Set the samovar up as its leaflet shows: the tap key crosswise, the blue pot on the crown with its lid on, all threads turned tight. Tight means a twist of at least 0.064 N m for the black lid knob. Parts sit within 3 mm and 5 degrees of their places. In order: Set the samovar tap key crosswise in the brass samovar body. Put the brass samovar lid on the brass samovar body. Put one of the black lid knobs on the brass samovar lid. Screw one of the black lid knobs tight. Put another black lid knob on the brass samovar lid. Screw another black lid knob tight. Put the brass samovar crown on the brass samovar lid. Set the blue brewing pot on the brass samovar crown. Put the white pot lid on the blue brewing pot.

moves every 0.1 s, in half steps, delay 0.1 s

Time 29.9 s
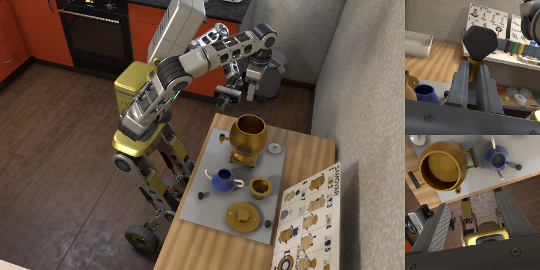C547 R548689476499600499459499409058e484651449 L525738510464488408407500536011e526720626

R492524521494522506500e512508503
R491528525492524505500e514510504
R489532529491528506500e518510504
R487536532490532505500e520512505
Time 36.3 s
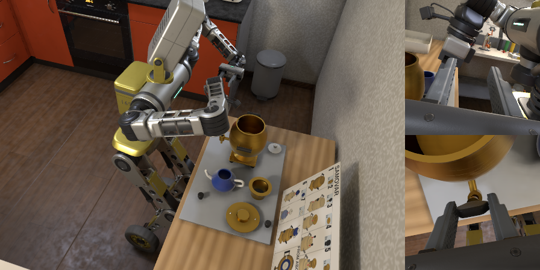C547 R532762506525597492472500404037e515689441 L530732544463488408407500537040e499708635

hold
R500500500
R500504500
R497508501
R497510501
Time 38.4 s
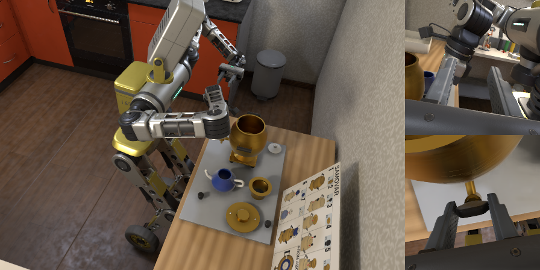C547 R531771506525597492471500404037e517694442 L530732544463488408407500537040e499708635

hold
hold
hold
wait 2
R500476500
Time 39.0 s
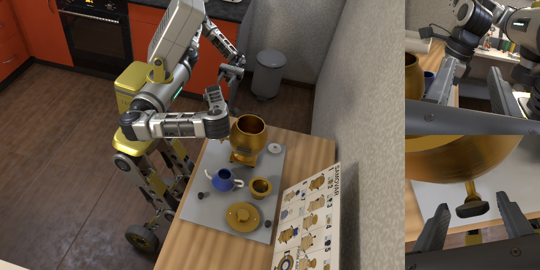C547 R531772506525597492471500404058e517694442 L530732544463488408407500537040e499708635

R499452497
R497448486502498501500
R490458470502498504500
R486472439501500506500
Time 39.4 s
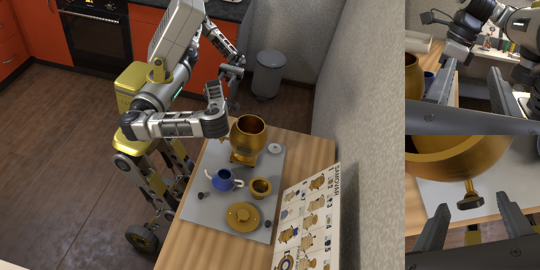C547 R530762503524597494472500404058e513689437 L530732544463488408407500537040e499708635

R483488410502500508510
R486498390502500508500e442504393
R490504383502500508500e429512390
R498508381502500508500e422520398
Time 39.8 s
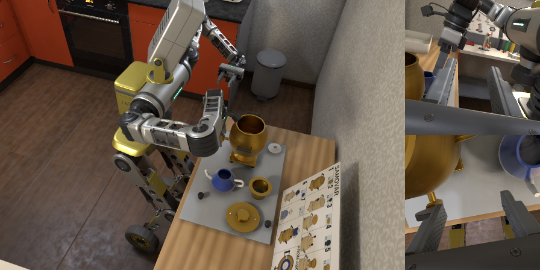C547 R528760480519598495472501404068e501690414 L530733544463488408407500537040e499708635

R507514379501502510500e419526410
R516516380501502510500e422528425
R522518384502500508500e428528441
R530520387502500508500
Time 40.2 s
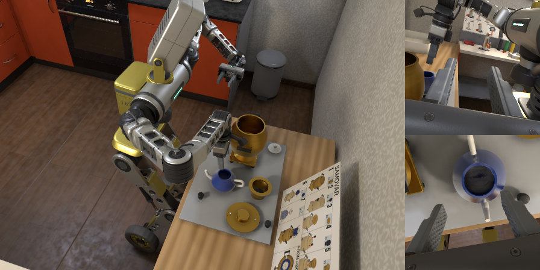C547 R531763454512599498472501404068e484696397 L530732544463488408407500537040e499708635

R538524389501500510500
R546530392501500510500
R552534398502500508500
R554540409503500507500
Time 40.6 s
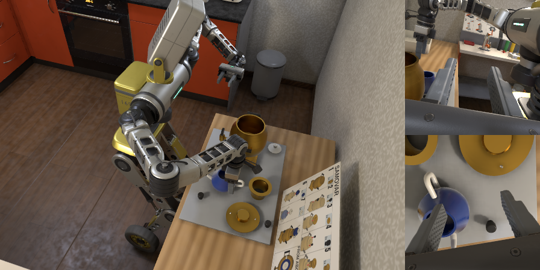C547 R541770431504600500471501404068e479703392 L530732544464488408407500537040e499708635

R553546422501500506500
R542546448500500504500
R526538474
R512522491499498502500
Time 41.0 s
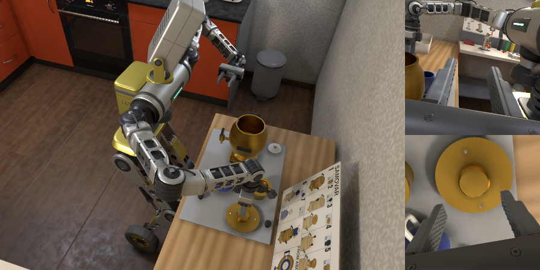C547 R549779418500600501471501404068e483708394 L530732544463488408407500537040e499708635

hold
hold
hold
hold
R499516502498502499500
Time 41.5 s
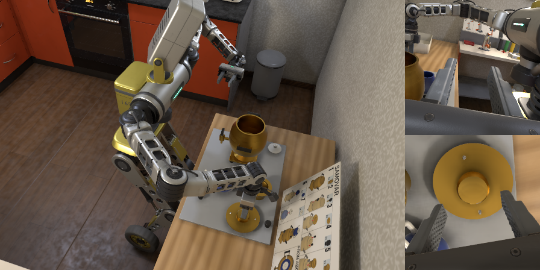C547 R550780418500600501472500404068e484709394 L530732544463488408407500537040e499708635

R497536501e500508500
R497552501e503514502
R500556500 Le500500500
R501548503
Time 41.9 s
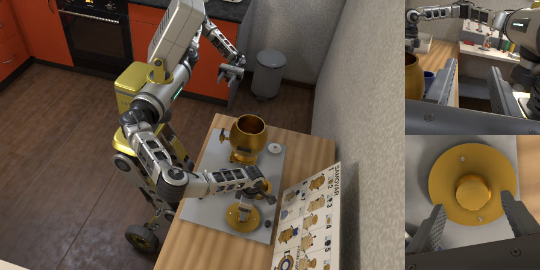C547 R549789418500600500471500404068e485712395 L530733544463488408407500537040e499708635

R500534500
R500520500
hold
hold
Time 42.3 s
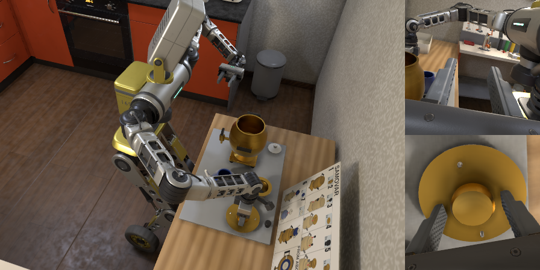C547 R550795418500600500471500404068e486714395 L530732544463488408407500537040e499708635

hold
R500498500501500498460
R498500499501500498460
R498500499500500500460
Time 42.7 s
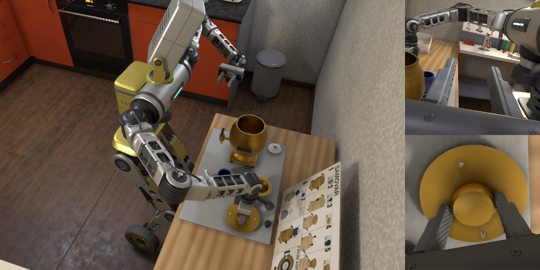C547 R550795418501600500471501404051e486714395 L530732544463488408407500537040e499708635

R500500500499500502490
R500488500500502500490
R500464500500502500490
R501432503500504500500
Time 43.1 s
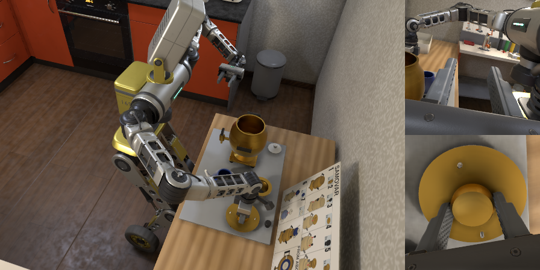C547 R549792418500600500470500404051e485713395 L530732544463488408407500537040e499708635

R502406508500508500500
R502392515500514500500
R503390525500520500500
R504394535500524500500
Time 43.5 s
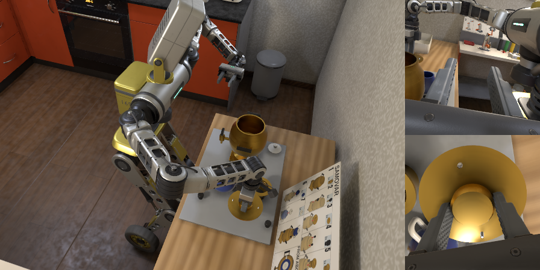C547 R550770422501600500461500408051e483703395 L530732544463488408407500537040e499708635

R505398548500528500500
R508404559500534500500
R509412569502540501500e525450532
R510424579502544501500e530448540
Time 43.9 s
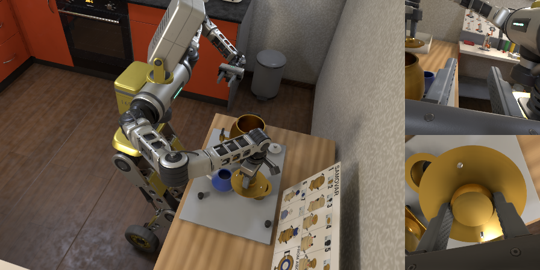C547 R551749434500600500439500421051e487693400 L530733544463488408407500537040e499708635

R509432588500546500500
R511444596500550500500
R512454602500554500500
R512464606500556500500
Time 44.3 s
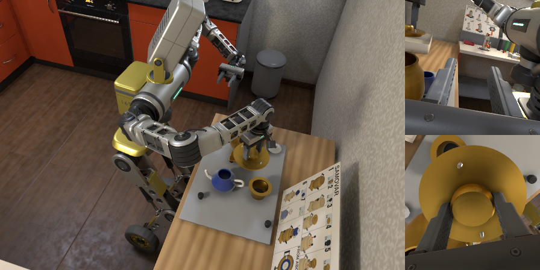C547 R553737455500600500414500449051e496684411 L530732544463488408407500537040e499708635

R512474609501558498500e538466571
R512486609501558498500e537470577
R512494609500560500500e537478582
R512508609502560501500e537488582
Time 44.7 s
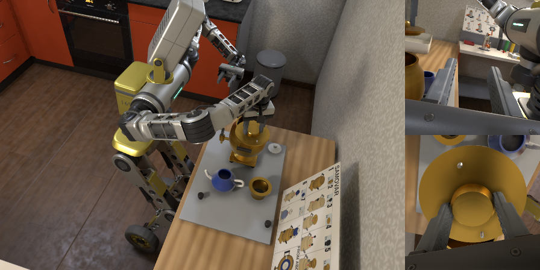C547 R556733479500600499400500491051e504678429 L530732544463488408407500537040e499708635

R513522604503560499500e533496579
R510532582501552498500e525502565
R506536551500538500500
R502528523500522500500
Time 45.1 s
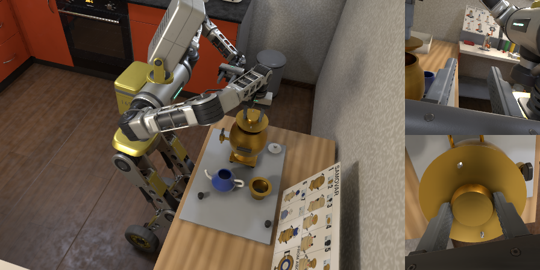C547 R557739497500600500404500529051e510678443 L530732544463488408407500537040e499708635

R500512507
R500500500501502498500
R500498500
R500498500500500500500
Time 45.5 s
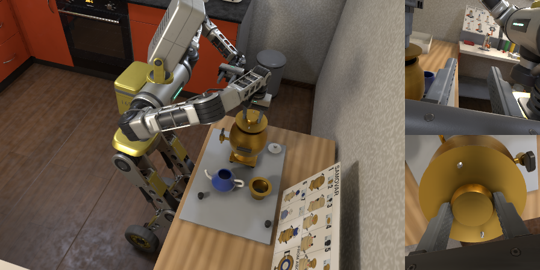C547 R558741498500600500406500533051e510678443 L530732544463488408407500537040e499708635

R500502500
R500506500
R502508501
R502508501
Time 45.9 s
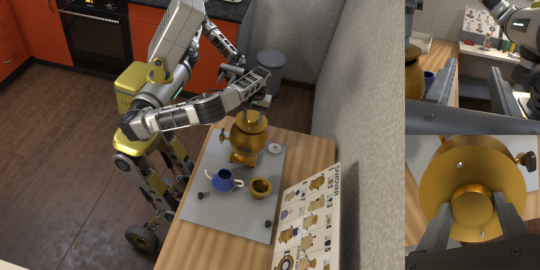C547 R558742498500600500406500533051e511679444 L530732544463488408407500537040e499708635

R500508500499500502500
R498508499
R500508500
R500510500
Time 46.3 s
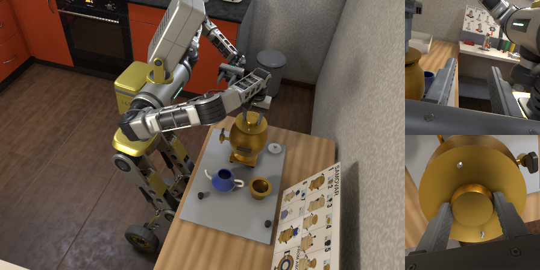C547 R558744498499600500406500533051e511680444 L530732544463488408407500537040e499708635

R500510500
R500508500
R500504500
hold
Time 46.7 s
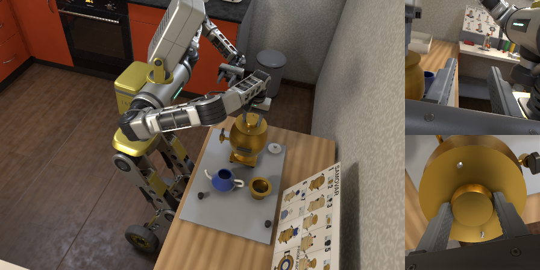C547 R558746498500600499406500533051e512681444 L530732544463488408407500537040e499708635

hold
R498504499502500501517
hold
R500502500
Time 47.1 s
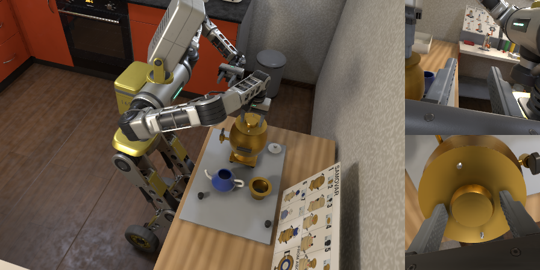C547 R558747498500600500406500533068e512681443 L530733544463488408407500537040e499708635

hold
hold
hold
R500476500
R498456496500496500500
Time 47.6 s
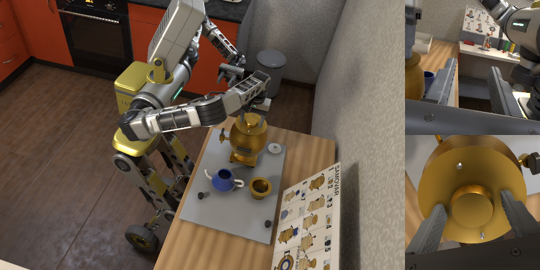C547 R558745498499600500406499533068e511680444 L530733544463488408407500537040e499708635

R494462472500480500500
R488482443500462500471
R477500413500446500500
R464514395500438500500e458508401
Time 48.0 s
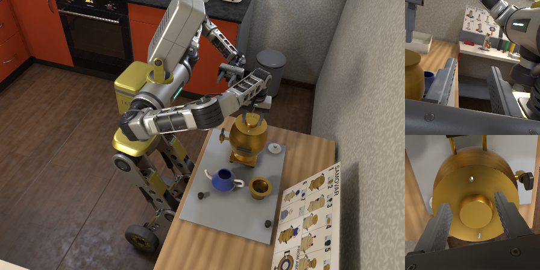C547 R555740486500600500400500507039e507679433 L530733544463488408407500537040e499708635

R450526391500436500500e447514396
R439534394500434500500e440522399
R429542402499434502500
R424548410499436502500
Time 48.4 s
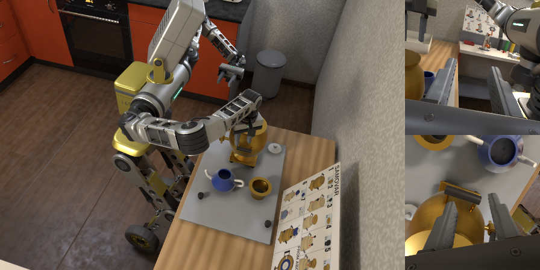C547 R542747463500600500409500459039e494684410 L530732544463488408407500537040e499708635

R417554421499438502500
R412558429499440502500
R409566439500442500500e416540441
R411574447500444500500
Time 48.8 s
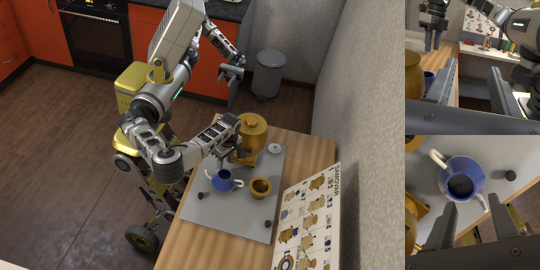C547 R524760447500600500437500423039e476693394 L530732544463488408407500537040e499708635

R418582461499450502500
R431586474499458502500
R456572487499470502500
R478554493500482500500
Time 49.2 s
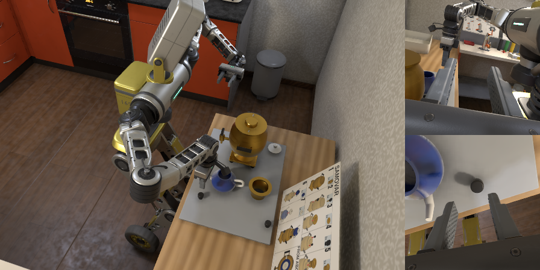C547 R509777441500600500464500407039e465704387 L530732544463488408407500537040e499708635

R492530497
hold
hold
hold
R502514501
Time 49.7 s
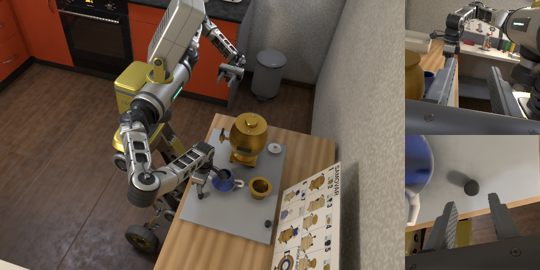C547 R508781441500600500467500406039e464706387 L530732544463488408407500537040e499708635

R501532503
R499548502497500501500
R500554500e521516504
R500546500500500500500
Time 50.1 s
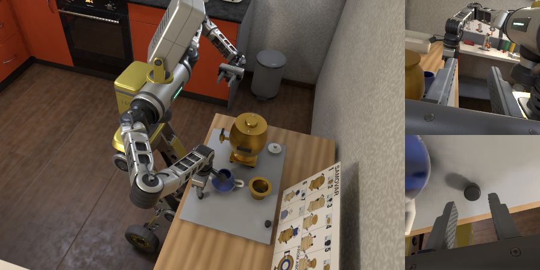C547 R508789441500600499467499406039e468709388 L530732544463488408407500537040e499708635

R500530500
R500516500
hold
hold
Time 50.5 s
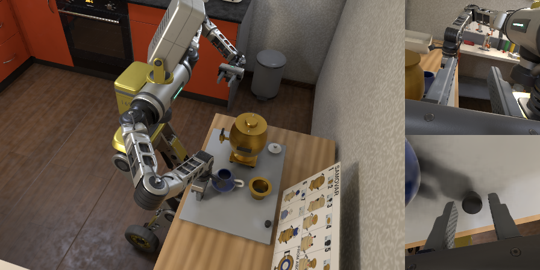C547 R508795441500600499467499406039e469711388 L530732544463488408407500537040e499708635

hold
R500500500500500500461
hold
hold
hold
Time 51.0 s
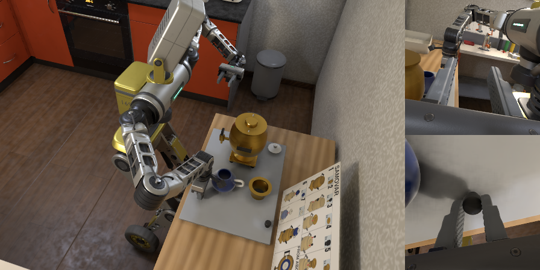C547 R508795441500600499467499406023e469711388 L530732544463488408407500537040e499708635

R500486500
R500462500
R504434505500496500500
R511410512500492500500
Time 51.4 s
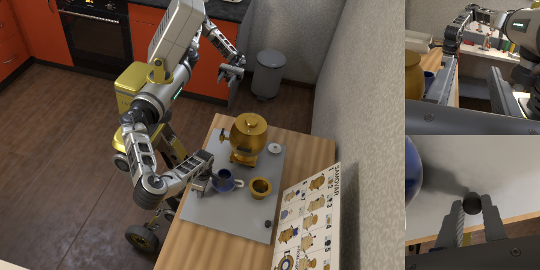C547 R508789441500600500467500405023e467708387 L530732544463488408407500537040e499708635

R521398520500488500500e508448510
R530398528500484500500e524442518
R541402537499480502500
R549410547499476502500
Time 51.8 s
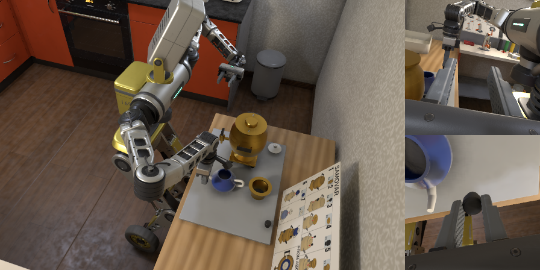C547 R514767446500600499477499403023e472696391 L530732544463488408407500537040e499708635

R556418554500474500500
R562426560502472501500
R568434566502472501500e568462557
R571442568501470498500e569466567
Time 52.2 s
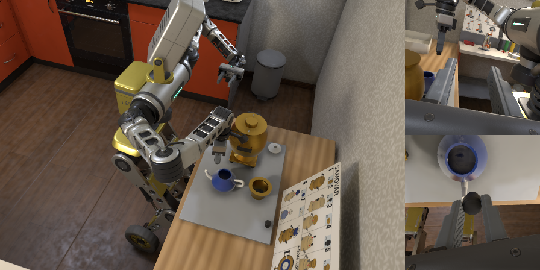C547 R526750458499600499498499400023e487687402 L530732544463488408407500537040e499708635

R573448569499468497500e568478568
R575456572501468498500e566486572
R577466574500466500500e565490581
R576476571500464500500
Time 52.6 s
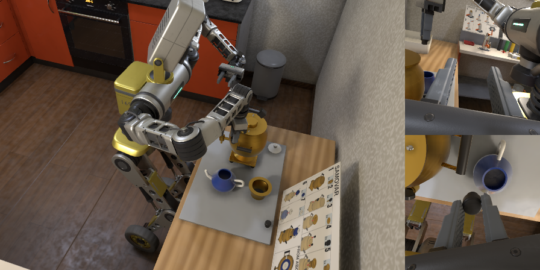C547 R542739474500600500522500402023e501683419 L530732544463488408407500537040e499708635

R564490561501468498500
R545506542501476498500
R526510523499484497500
R511506509
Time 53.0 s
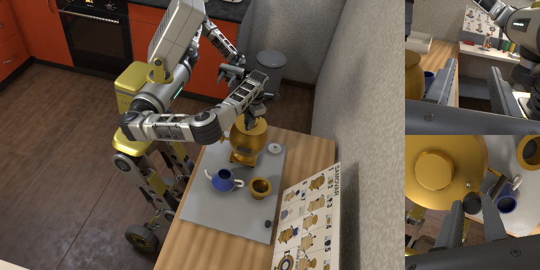C547 R554737486500600499542500409023e509685430 L530732544463488408407500537040e499708635

hold
hold
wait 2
R501504498
R501506498
